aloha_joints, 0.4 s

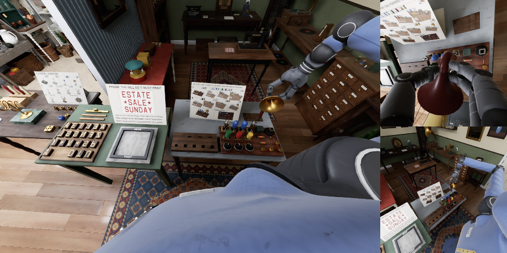R joints 93 100 -87 112 -84 14 -129, 494 -681 371, 15 25 -96, -58 -76 -29, 18, tips 0 -20 176, 15 20 178, -15 22 178. Torso joints 848. Base. Head -20 54. Camera 121 -35 878, 55 -19 -82, -34 -94 -1
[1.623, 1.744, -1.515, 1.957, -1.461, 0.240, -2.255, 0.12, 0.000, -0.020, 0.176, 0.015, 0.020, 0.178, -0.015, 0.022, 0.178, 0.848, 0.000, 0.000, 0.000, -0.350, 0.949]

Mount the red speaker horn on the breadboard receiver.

[1.519, 1.822, -1.504, 1.799, -1.453, 0.314, -2.674, 0.03, 0.000, 0.011, 0.160, 0.015, -0.006, 0.167, -0.015, -0.006, 0.166, 0.848, 0.000, 0.000, 0.000, -0.350, 0.949]
